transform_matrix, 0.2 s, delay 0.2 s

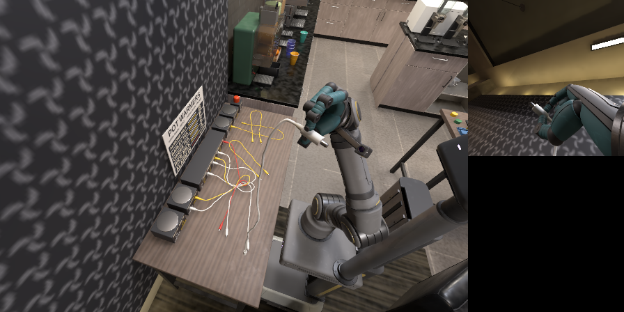R 277 266 1669, 45 89 -9, 5 7 100, 1, tips 15 29 90, 16 47 92, 6 38 52. Base. Camera 303 478 1850, 18 -62 -76, -95 -31 3
matrix: -0.891 0.046 0.452 0.277 0.454 0.074 0.888 0.266 0.008 0.996 -0.087 1.669; gripper: 0.001; thumb: 0.015 0.029 0.090; index: 0.016 0.047 0.092; middle: 0.006 0.038 0.052
base: 0.000 0.000 0.000

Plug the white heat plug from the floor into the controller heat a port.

matrix: -0.891 0.046 0.452 0.277 0.454 0.074 0.888 0.266 0.007 0.996 -0.087 1.669; gripper: 0.000; thumb: 0.016 0.044 0.083; index: 0.020 0.030 0.078
